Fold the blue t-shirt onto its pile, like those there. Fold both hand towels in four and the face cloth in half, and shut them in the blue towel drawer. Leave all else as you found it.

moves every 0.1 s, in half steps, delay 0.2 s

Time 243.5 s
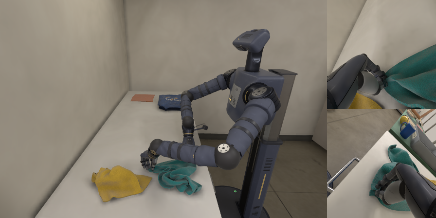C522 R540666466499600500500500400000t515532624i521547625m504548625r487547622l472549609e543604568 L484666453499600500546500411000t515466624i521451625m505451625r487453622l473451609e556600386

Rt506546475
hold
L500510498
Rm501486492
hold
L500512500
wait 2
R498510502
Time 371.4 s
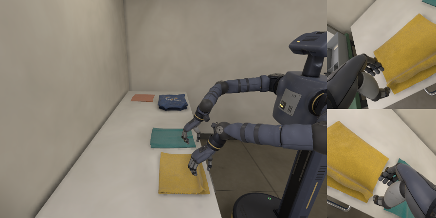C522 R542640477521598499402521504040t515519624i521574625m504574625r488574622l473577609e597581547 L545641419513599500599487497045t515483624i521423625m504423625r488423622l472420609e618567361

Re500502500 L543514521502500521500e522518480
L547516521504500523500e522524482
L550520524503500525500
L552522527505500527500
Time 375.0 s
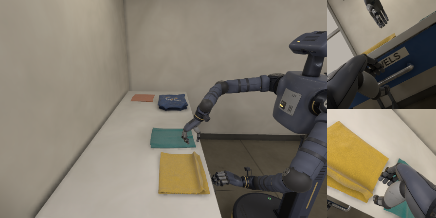C522 R542640477521598499402521504040t515519624i521574625m504574625r488574622l473577609e597581547 L575695454423561517562579498037t515479624i521427625m504427625r488429622l472427609e628629389

L483516505t501480495i500511498m500506499
L487508502t500498500i500502500m500501500
Lt499508502i500496501m500500501
Lt499515503
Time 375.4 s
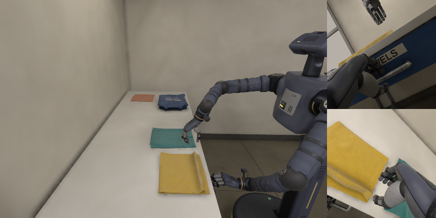C522 R542640477521598499402521504040t515519624i521574625m504574625r488574622l473577609e597581547 L571698455423561517562579498016t516464622i521436624m504431624r488429622l472427609e628630392

Lt500508501
Lt500496500i500504500m500504500r500505500l500505500
Lm500505500
Li500505500m500505500r500505500l500505500
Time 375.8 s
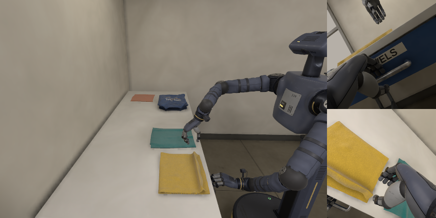C522 R542640477521598499402521504040t515519624i521574625m504574625r488574622l473577609e597581547 L570698455423561517562579498032t515477625i521430625m504430625r488429622l472427609e628630392

Lt500496500i500505500m500505500r500505500l500505500
Lt500496500i500504500m500505500r500505500l500505500
Lt500496500i500505500m500505500r500505500l500505500
Lt500496500i500505500m500506500r500505500l500505500
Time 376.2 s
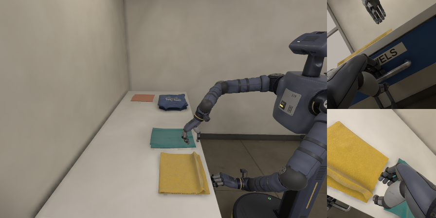C522 R542640477521598499402521504040t515519624i521574625m504574625r488574622l473577609e597581547 L570698455423561517562579498018t515470624i521437625m504437626r488436622l472434609e628630392

Lt500496500i500505500m500506500r500505500l500505500
Lt500496500i500505500m500506500r500506500l501505500
Lt500496500i500500499m500506500r500506500l501505500
Lt501492497i500505498m500503498r500502499l500502500
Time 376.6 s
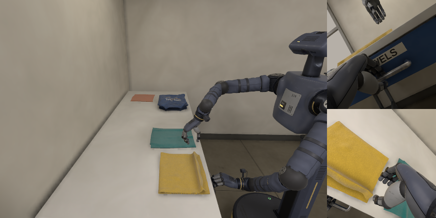C522 R542640477521598499402521504040t515519624i521574625m504574625r488574622l473577609e597581547 L570698455423561517562579498008t515465624i521442626m504443626r488442622l472440609e628630392

Lt503475489i499513494m500506496r500504498
Lt505462479i498521491m501509494r501507497l501503499
Lt506460476i498523489m501511494r501506497
Lt505462477r501506498l501505499
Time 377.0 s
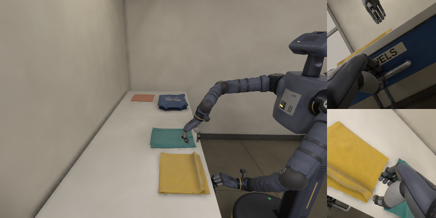C522 R542640477521598499402521504040t515519624i521574625m504574625r488574622l473577609e597581547 L570698455423561516562579498002t516462623i522444625m504446625r487445622l472441610e628630392

Lm500506497
Lt505465479i496521489r500503499l501506498
Lr500503499l502507498
hold
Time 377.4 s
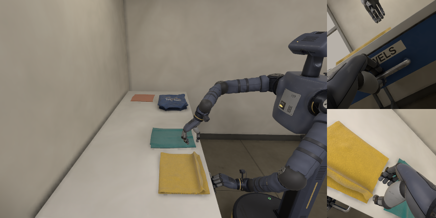C522 R542641477521598499402521504040t515519624i521574625m504574625r488574622l473577609e597581547 L570699455423562516562578497000t515458622i522446624m505450623r488449621l472441610e628630393

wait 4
Lt506466480m500504498r501503499l503507498
hold
hold
L512490500t506464478i497520490m501506496r500504498l501504499
L518490500
L527490499
L533490500
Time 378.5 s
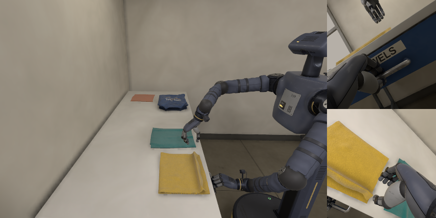C522 R542641477521598499402521504040t515519624i521574625m504574625r488574622l473577609e597581547 L570699455423562517562578497000t515458622i522446624m505451623r488450621l472442610e628630392

L535490499
L537490499502500502500
L537488499
L541488500
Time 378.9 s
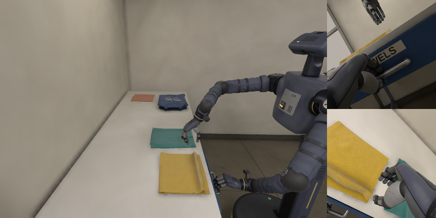C522 R542641477521598499402521503040t515519624i521574625m504574625r488574622l473577609e597581547 L577699454423562517562578497000t516458622i522447624m506451622r487451620l472442610e631631391

L543490500
L547490499502500502500
L549490499
L551490500
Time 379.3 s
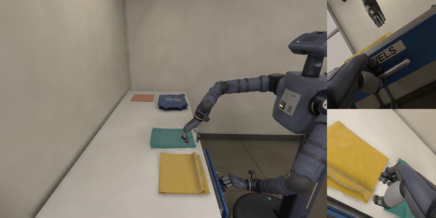C522 R542641477521598499402521503040t515519624i521574625m504574625r488574622l473577609e597581547 L585699454423562517562578497000t516458622i522447624m506451622r487451620l472442610e634633389

L551490500m499506497
L553490500500500502500
L553490500
L553490500
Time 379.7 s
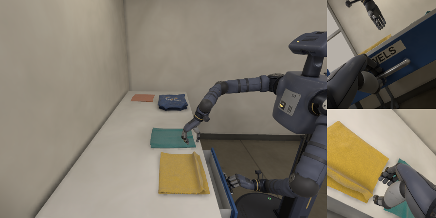C522 R542641477521598499402521504040t515519624i521574625m504574625r488574622l473577609e597581547 L595699454423562517562578496000t516458622i522447624m504452622r488451620l472443610e638635387

L553490500
L553490500
L553490500502502500500
L551490502
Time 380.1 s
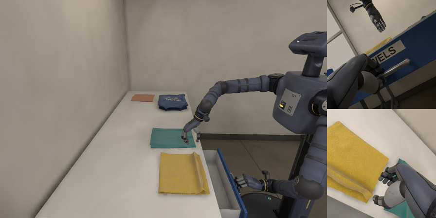C522 R542641477521598499402521504040t515519624i521574625m504574625r488574622l473577609e597581547 L605699453423561517562579496000t516457622i522447624m504452622r488451620l472443610e643637386

L549490501
L547490501
L542490502
L540490502
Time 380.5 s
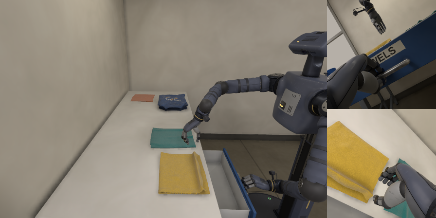C522 R542641477521598499402521504040t515519624i521574625m504574625r488574622l473577609e597581547 L615699453423562518562578495000t516457622i522447624m504452622r488451620l472443610e647638385

L536490501
L534490503500500502500
L528490502
L526490503
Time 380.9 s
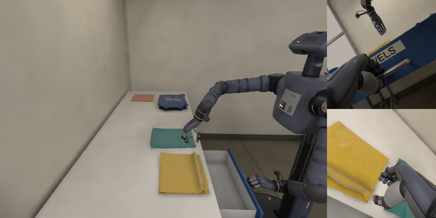C522 R542641477521598499402521504040t515519624i521574625m504574625r488574622l473577609e597581547 L622699453423562517562578495000t516457622i522447624m504452622r488451620l472443610e651639385

L520490502
hold
L505490503
hold
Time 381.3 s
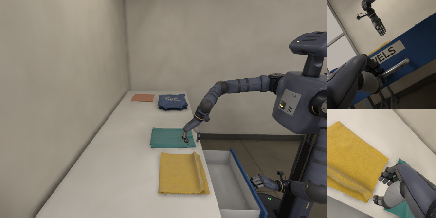C522 R542640477521598499402521504040t515519624i521574625m504574625r488574622l473577609e597581547 L625699453423562517562579495000t516457622i522447624m504453622r488452620l472443609e652640385

hold
L507490504
L512490502
L516490503
L518490503
L518490503
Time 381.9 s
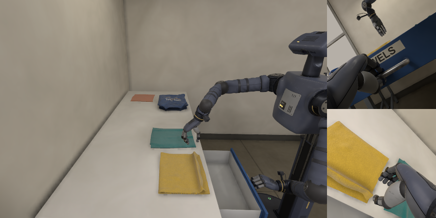C522 R542641477521598499402521504040t515519624i521574625m504574625r488574622l473577609e597581547 L626699453423562517562579495000t516457622i522447624m504453622r488452620l472443609e653640385

L518490503e515502495
L516490503e518502493
L516490503e515502495
L516490503
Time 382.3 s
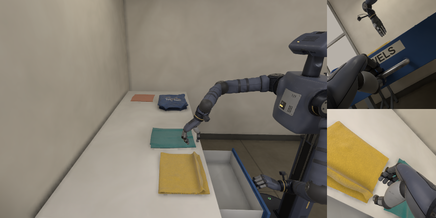C522 R542640477521598499402521504040t515519624i521574625m504574625r488574622l473577609e597581547 L628699452423562517562579495000t516457622i522447624m504453622r488452620l472443609e656641385

L518490503
L518490503
L518490503e515502497
L518490503e515502495
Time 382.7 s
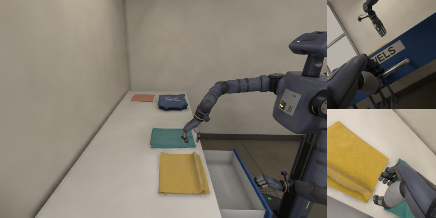C522 R542641477521598499402521504040t515519624i521574625m504574625r488574622l473577609e597581547 L631699452423562517562579495000t516457622i522447624m504453622r488452620l472443609e657641385

L518490503e513502496
L516490503e513500496
L516490503e513500496
L516490503e513502496
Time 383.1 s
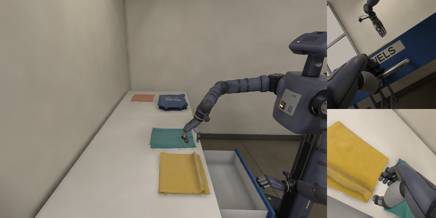C522 R542641477521598499402521504040t515519624i521574625m504574625r488574622l473577609e597581547 L633699452423562517562579495000t516457622i522447624m504453622r488452620l472443609e660642384

L516490503
L518490503
L518490503
L518490503
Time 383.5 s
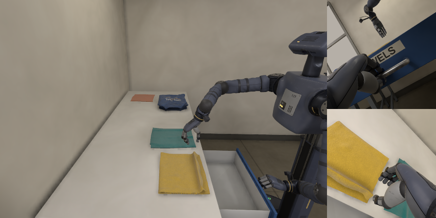C522 R542641477521598499402521504040t515519624i521574625m504574625r488574622l473577609e597581547 L636699452423562517562579495000t516457622i522447624m504453622r488452620l472443609e662642384

L516490503e517500495
L516490503
L518492503
L518490503
